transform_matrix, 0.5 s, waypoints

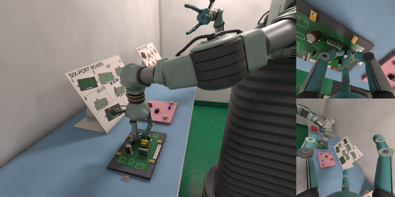R 445 -147 440, 43 90 -7, 90 -43 -6, 142, tips 0 -82 147, 71 41 147, -71 41 147. L 512 411 32, 0 0 -100, 92 -39 0, 8, tips 0 12 146, 11 -6 146, -11 -6 146. Base. Camera 242 839 420, 42 -80 -42, -90 -44 -6
right matrix: 0.086 0.899 0.430 0.445 0.038 -0.434 0.900 -0.147 0.996 -0.061 -0.072 0.440; gripper: 0.142; thumb: 0.000 -0.082 0.147; index: 0.071 0.041 0.147; middle: -0.071 0.041 0.147
left matrix: 0.392 0.920 0.002 0.512 0.920 -0.392 0.002 0.411 0.003 0.001 -1.000 0.032; gripper: 0.008; thumb: 0.000 0.012 0.146; index: 0.011 -0.006 0.146; middle: -0.011 -0.006 0.146
base: 0.000 0.000 0.000

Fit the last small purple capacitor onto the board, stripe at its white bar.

right matrix: 0.087 0.899 0.430 0.445 0.039 -0.434 0.900 -0.147 0.995 -0.061 -0.073 0.440
left matrix: 0.392 0.920 0.001 0.512 0.920 -0.392 0.002 0.411 0.002 0.000 -1.000 0.033; gripper: 0.016; thumb: 0.000 0.016 0.146; index: 0.014 -0.008 0.147; middle: -0.015 -0.008 0.146
